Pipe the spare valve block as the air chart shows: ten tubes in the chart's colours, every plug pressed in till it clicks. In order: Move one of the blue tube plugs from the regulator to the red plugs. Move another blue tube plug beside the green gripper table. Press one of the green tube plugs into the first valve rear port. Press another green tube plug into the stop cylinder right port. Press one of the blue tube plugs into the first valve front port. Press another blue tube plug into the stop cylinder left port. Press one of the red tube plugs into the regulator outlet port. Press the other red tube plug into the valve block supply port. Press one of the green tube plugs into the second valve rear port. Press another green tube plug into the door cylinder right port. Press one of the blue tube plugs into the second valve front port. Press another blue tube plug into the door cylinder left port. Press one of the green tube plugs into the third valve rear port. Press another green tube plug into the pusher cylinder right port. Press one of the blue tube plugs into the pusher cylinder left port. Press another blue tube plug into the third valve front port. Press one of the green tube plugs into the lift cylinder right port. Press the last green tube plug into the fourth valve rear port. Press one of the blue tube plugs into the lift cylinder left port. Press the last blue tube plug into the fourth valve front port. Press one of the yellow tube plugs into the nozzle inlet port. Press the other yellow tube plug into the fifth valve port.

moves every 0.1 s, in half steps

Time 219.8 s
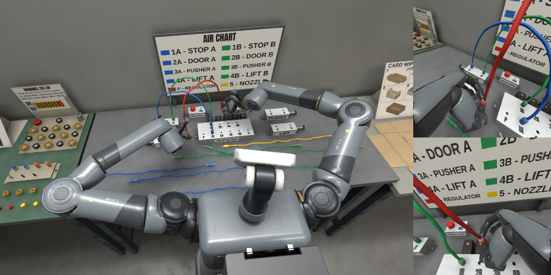C550 R512685449432573496512516598000t510536606i525555610m506546563r486543556e612628376 L471684410552573544576483437000t516466608i525443610m506455563r486457556e401636314

R485504597502500500500 L524504524
R478506585 L524504522
R469508566i498481485 L524508522
R457510543502502500500 L525512520
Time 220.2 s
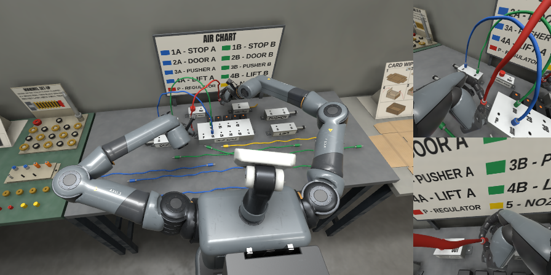C550 R507686467432574496512516598000t508538605i524553609m506546563r486543556e602638385 L477686415552573544576483437000t516466608i525443610m506455563r486457556e402638324

R446514522e440506520 L525516518
R437516505t512522488i498479484 L525518518
R436516497 L525520518500500502500
R440520494t513520489 L527520518
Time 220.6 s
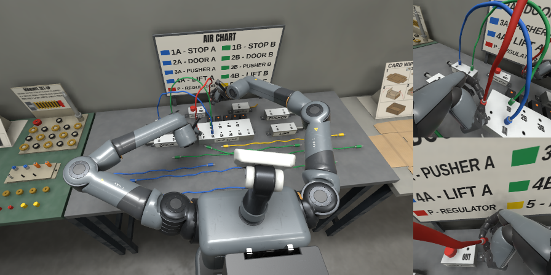C550 R494690470432574497512516598000t507538605i524553609m506546563r486543556e590640388 L482690419552573544576483437000t516466608i525444610m506455563r486457556e404641334

R450520494500500498500t513516492i499483488m500500499r500501499 L527520518
R460518495t512512495i499487492m500500498 L523518516
R472514496t512510496i499490493m500500499 L517514511
R484508497 L512508507
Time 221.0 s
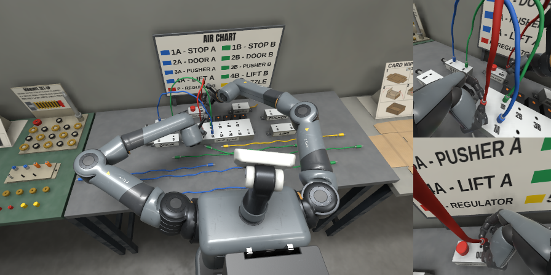C550 R485694469433574496512516598000t509537606i524553611m506546562r486544555e582641390 L487694423552573544576484437000t516466608i525444610m506455563r486457556e406644342

R494504498m500500501r500500501 L506504504
R498502498
R498500500 L502500500
hold
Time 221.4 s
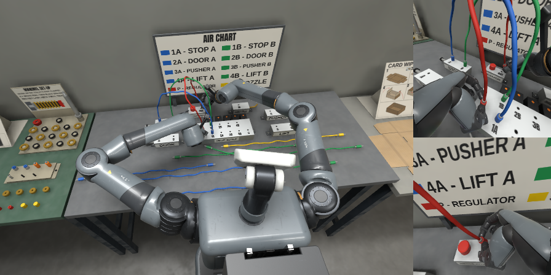C550 R484694469433574497512515598000t511536607i525555611m506546563r486544556e581642390 L488694424552573544576484437000t516466608i525444610m506455563r486457556e407644343

hold
hold
hold
L500500498
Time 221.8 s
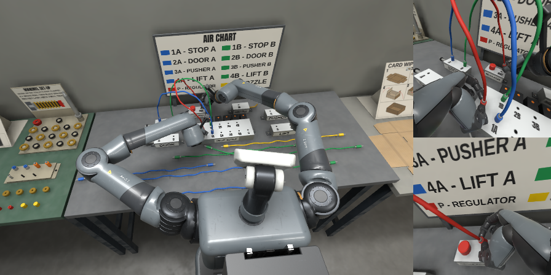C550 R484694469433574497512515598000t512536607i525555611m506546563r486544556e581642390 L488694424552573544576484437000t516466608i525444610m506455563r486457556e407644343

Le502492500
Ri499486490r500499500 L500500498
hold
L500500498
